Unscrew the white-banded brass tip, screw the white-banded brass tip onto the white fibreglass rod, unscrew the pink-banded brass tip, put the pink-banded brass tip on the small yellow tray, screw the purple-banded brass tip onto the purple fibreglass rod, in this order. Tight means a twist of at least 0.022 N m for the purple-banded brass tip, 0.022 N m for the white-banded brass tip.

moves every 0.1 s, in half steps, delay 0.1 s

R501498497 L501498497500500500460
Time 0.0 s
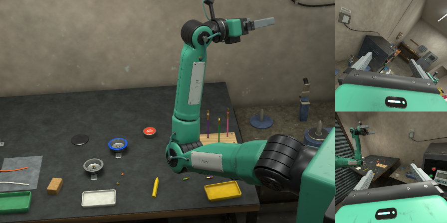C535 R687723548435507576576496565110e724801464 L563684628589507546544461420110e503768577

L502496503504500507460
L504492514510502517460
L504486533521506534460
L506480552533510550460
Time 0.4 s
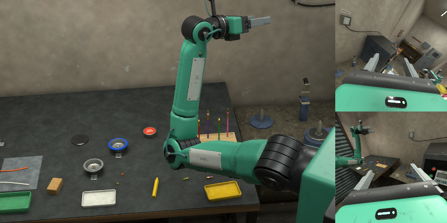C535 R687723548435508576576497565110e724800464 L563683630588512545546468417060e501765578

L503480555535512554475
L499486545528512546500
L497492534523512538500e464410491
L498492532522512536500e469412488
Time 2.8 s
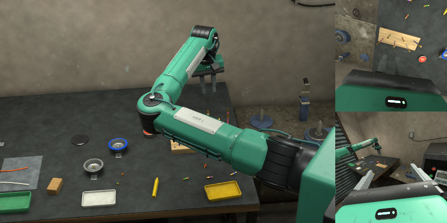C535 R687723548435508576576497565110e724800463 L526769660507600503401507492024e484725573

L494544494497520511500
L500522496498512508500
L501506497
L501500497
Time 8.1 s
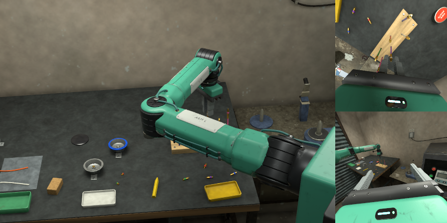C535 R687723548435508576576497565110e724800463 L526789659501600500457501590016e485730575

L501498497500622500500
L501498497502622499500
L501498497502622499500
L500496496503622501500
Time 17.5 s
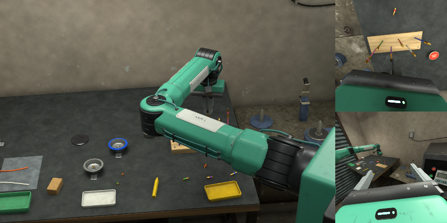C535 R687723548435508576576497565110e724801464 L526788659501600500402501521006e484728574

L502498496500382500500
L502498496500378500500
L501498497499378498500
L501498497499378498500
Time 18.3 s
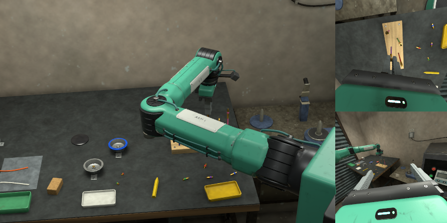C535 R687723548435508576576497565110e724801464 L526788659501600500485500401006e485729574

L501498495500378500500
L500498493499378498500
L500498493499378498500
L500498493497378499500
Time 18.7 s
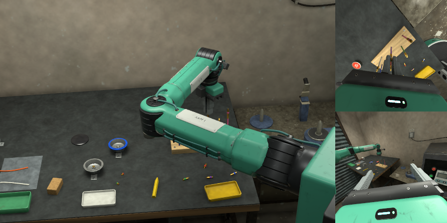C535 R687723549435508576576497565110e724801464 L526788659501600501567500426006e484729574

L500498493497378499500
L502498492497378499500
L502498492498378501500
L502498492497378499500
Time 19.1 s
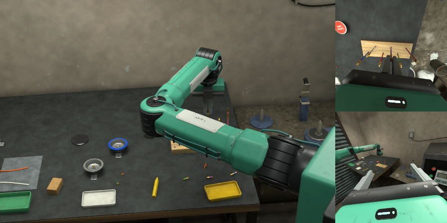C535 R687723549435508576576497565110e724801463 L526788659501600500599499516006e485729574

L502498492499380498500
L502498492499380498500
L503498493497378499500
L505498492497378499500e504498507
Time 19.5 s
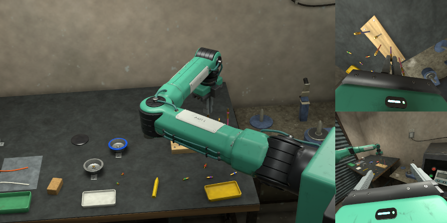C535 R687723548435508576576497565110e724801463 L526788659501600501560499580006e484729574

L505498492499378498500e504496507
L503498493499378498500
L503498493499378498500
L504498495499388498500
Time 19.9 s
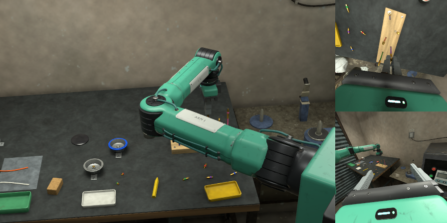C535 R687723548435508576576497565110e724801464 L526788659500600501476500597006e484729574

L504498495499428498500
L504498495499472498500
hold
hold
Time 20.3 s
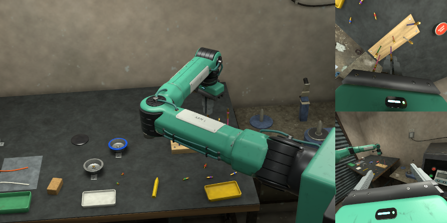C535 R687723548435508576576497565110e724801464 L526788659500600500429500571006e484729574

L501496497500500500500
hold
hold
hold
L502498496500550500510
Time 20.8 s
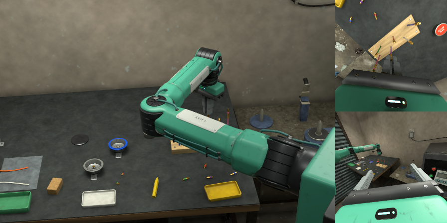C535 R687723548435508576576497565110e724801464 L526788659500600500429500570006e484729574

L504498495500600500500
L504498495500622500500
L501496497500622500500
L499498498500622500500
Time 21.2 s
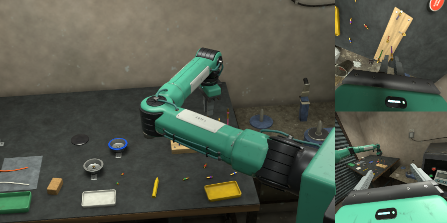C535 R687723548435508576576497565110e724801464 L526788659500600500477500597016e485729574

L499498498500622500500
L501498497500622500500
L501496497502622499500
L501496497502622499500
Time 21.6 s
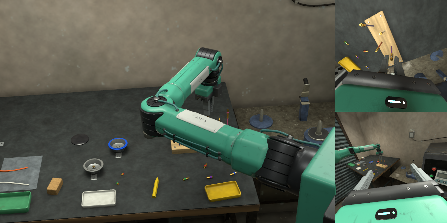C535 R687723548435508576576497565110e724801464 L526788659501600499569500572016e485729574

L501496497503622501500
L501498497501622502500
L501498497500622500500
L501498497500622500500
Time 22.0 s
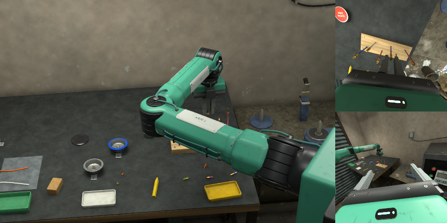C535 R687723548435507576576497565110e724801464 L526788659500600500600500504016e485729574

L501496497500622500500
L500496496502622499500
L501496497502622499500
L501498497501622502500
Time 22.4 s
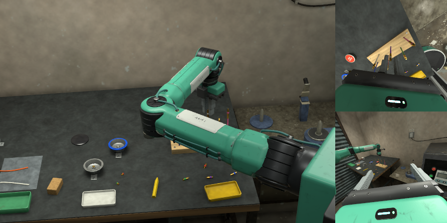C535 R687723548435508576576497565110e724801464 L526788659501600499566499425016e485729574

L501498497501622502500
L501498497500622500500
L501496497500622500500
L501496497500622500500
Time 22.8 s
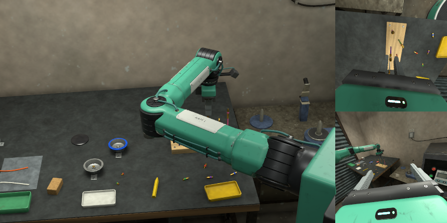C535 R687723548435508576576497565110e724801464 L526788659500600500484500401016e485729574

L501498497500622500500
L501498497500622500500
L501498497500622500500e502496503
L500496496500622500500
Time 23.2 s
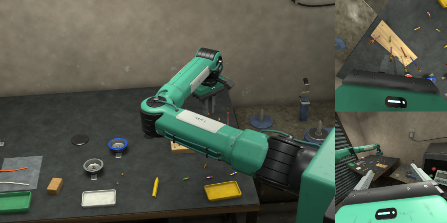C535 R687723548435508576576497565110e724801464 L526788659501600500414500450016e485730574

L500496496500614500483
L500498496500572500500
L501496497500528500500
hold
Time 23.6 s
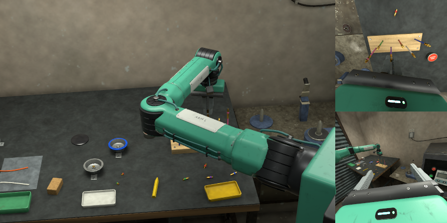C535 R687723548435508576576497565110e724801464 L526788658501600499402501521007e484729574

L503496498502492499500
L503496498502450499500
L502498499500406500500
L502498499500384500500
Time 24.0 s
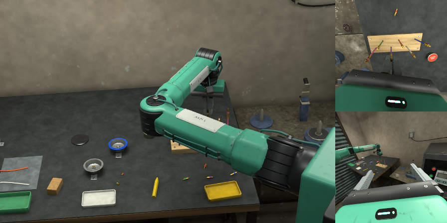C535 R687723548435507576576497565110e724801464 L526788658501600500401501510006e484728574

L501498497500378500500
L501498497502378499500
L499498498500378500500
L499498498500378500500
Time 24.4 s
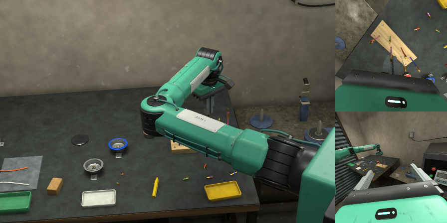C535 R687723548435508576576497565110e724801464 L526788659501600500427500431006e485729574

L498498497500378500500
L498498497500378500500
L497498495500378500500
L497498495500378500500
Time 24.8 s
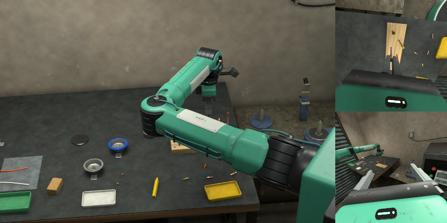C535 R687723548435508576576497565110e724801464 L526788659501600500507500400006e485729575

L499498494498378501500
L498498492498378501500
L498498492498378501500
L499498491498378501500
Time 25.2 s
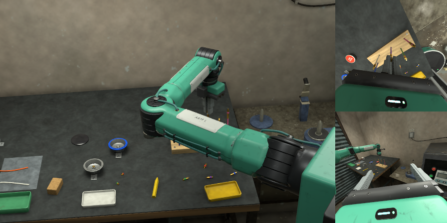C535 R687723549435508576576497565110e724801464 L526788659501600500581499442006e485729574

L499498491498378501500
L499498491497380499500
L501498490497380499500
L501498490497378499500
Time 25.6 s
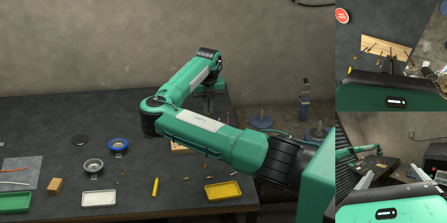C535 R687723549435508576576497565110e724801464 L526788659501600501597499526006e484729574

L502498492497378499500
L502498492497378499500e504498507
L503498493497380499500
L503498493497380499500
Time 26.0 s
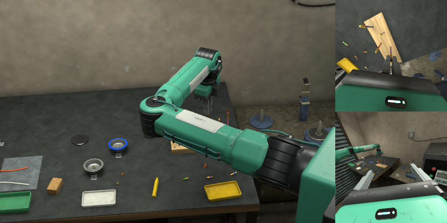C535 R687723548435508576576497565110e724801464 L525788659500600501541499591006e484729574

L503498493497378499500
L504498495499378498500
L504498495499386498500
L502498496499428498500
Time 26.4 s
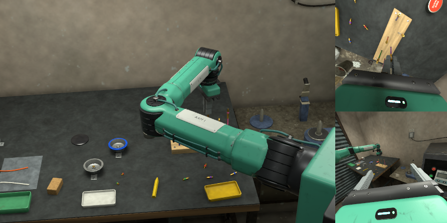C535 R687723548435508576576497565110e724801464 L525788659500600500456500590006e484729574

L503498498499472498500
hold
hold
L503498498502550499510
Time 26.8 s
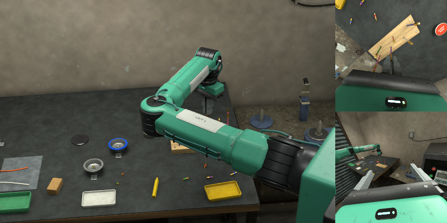C535 R687723548435508576576497565110e724801464 L525788659500600499430501571006e485729575

L503498498502598499500
L503498498502622499500
L501496497500622500500
L500496496500622500500
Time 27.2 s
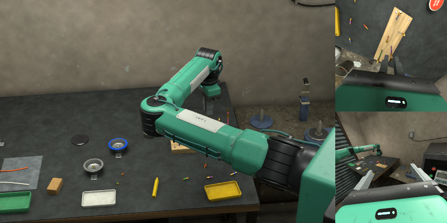C535 R687723548435508576576497565110e724801464 L526788659501600500478500598016e485729574

L500498496500622500500
L501498497503622501500
L501496497503622501500
L501496497500620500500
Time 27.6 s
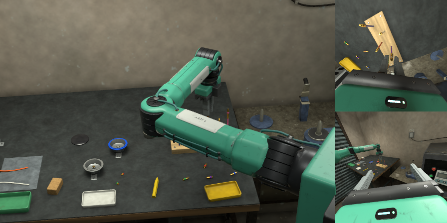C535 R687723548435508576576497565110e724801464 L526788659501600500561500579016e485729574

L501496497500620500500
L501498497500622500500
L499498498500622500500
L501498497502622499500
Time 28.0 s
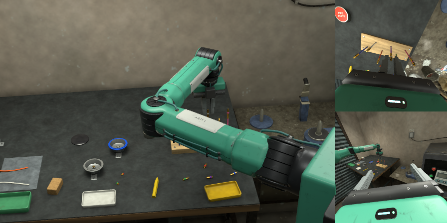C535 R687723548435508576576497565110e724801464 L526788659501600499600499503016e485729574

L501496497502622499500
L500496496501622502500
L501498497501620502500
L501498497500620500500
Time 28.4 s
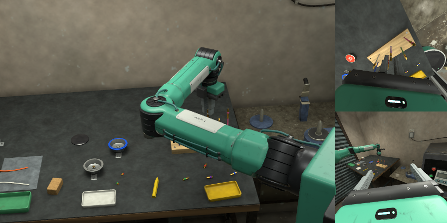C535 R687723548435508576576497565110e724801464 L526788659500600500566499425016e485729574

L501496497500622500500
L501496497500622500500
L501498497500622500500
L501498497500622500500
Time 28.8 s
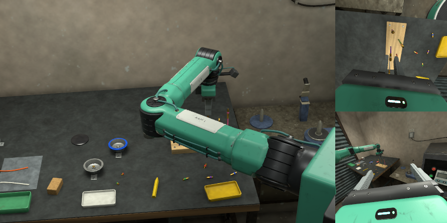C535 R687723548435508576576497565110e724801464 L526788659500600500485500401016e485729574

L501496497500622500500
L501496497500622500500
L501498497500620500500e502496503
L501498497500620500500
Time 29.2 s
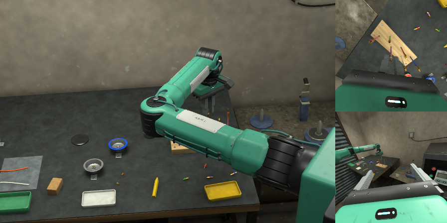C535 R687723548435508576576497565110e724801464 L526788659500600500414500449016e485730574

L501496497502614499484
L501498495500574500500
L502498496500528500500
hold
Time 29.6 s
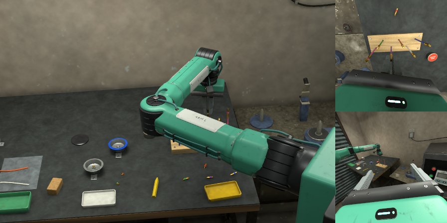C535 R687723548435508576576497565110e724801464 L526788659501600500402501521007e484728574

L502498496500492500500
L502498496500450500500
L502498496500406500500
L502496496500384500500
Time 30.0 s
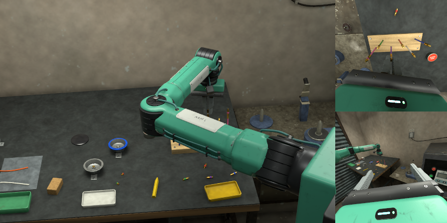C535 R687723548435508576576497565110e724801464 L526788659501600500400501509007e484729574

L500496496500380500500
L500496496500378500500
L500498496500378500500
L500496496500378500500
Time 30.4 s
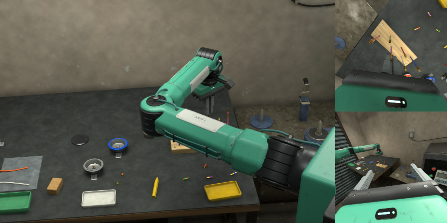C535 R687723548435508576576497565110e724801464 L526788659500600500428500431007e485729574

L500496496499378498500
L500496496499378498500
L499496494500378500500
L499496494498378501500
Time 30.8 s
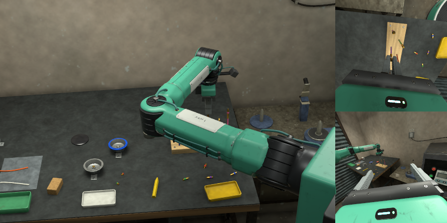C535 R687723549435508576576497565110e724801464 L526788659501600500507500400007e485729574

L499496494498378501500
L499496494498378501500
L499496494500378500500
L499498494499378498500
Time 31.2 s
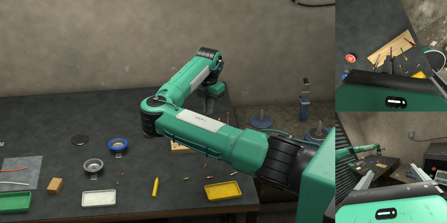C535 R687723549435508576576497565110e724801464 L526788659500600500582500442007e485729574

L499498494497378499500
L500498493497378499500
L500498493498378501500
L500498493498378501500
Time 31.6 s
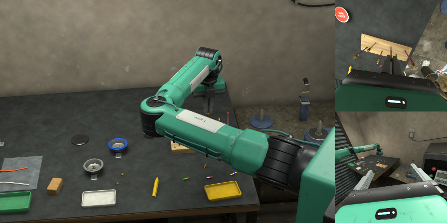C535 R687723548435508576576497565110e724801464 L526788659501600500596499526006e485729574

L500498493497378499500
L500498493499378498500e500498500
L500498493500378500500
L500498493498378501500
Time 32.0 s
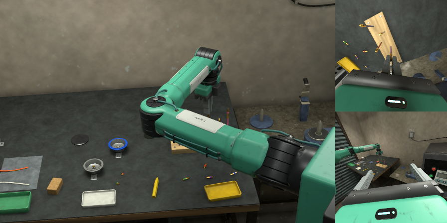C535 R687723548435508576576497565110e724801463 L526788659501600500541499591006e484729574

L500498493497378499500
L500498496499378498500
L500498496499386498500
L500498496500428500500
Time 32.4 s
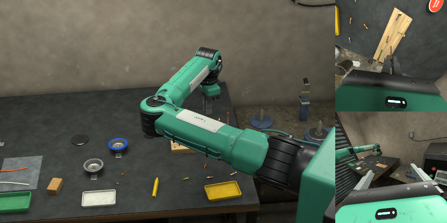C535 R687723548435508576576497565110e724801463 L526788659501600500456500590006e484729574

L500498496500472500500
hold
hold
L500498496500550500510
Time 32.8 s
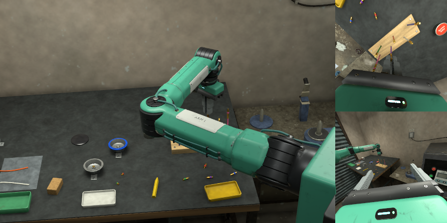C535 R687723548435508576576497565110e724801463 L526788659501600500429501570006e484729574

L500498496501600502500
L500498496501622502500
L501496497500622500500
L501496497500622500500
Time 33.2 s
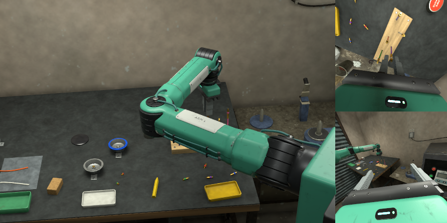C535 R687723548435508576576497565110e724801464 L526788659501600500477500597016e484729574

L502498499501622502500
L501498497501622502500
L501496497500622500500
L501496497500622500500
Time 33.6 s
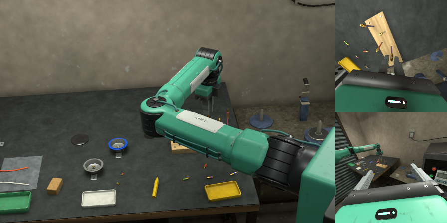C535 R687723548435508576576497565110e724801464 L526788659500600500561500580016e485730574

L501498497502622499500
L501498497502622499500e499492503
L501496497500622500500
L501494497500622500500
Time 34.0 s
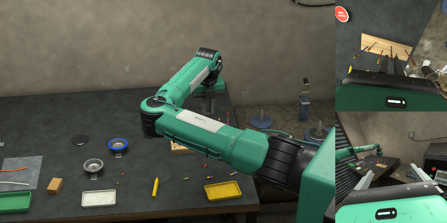C535 R687723548435507576576497565110e724801464 L526788659501600500600499504016e484729574

L502498496500622500500
L501498497502622499500
L501498497502622499500
L500496496500620500500
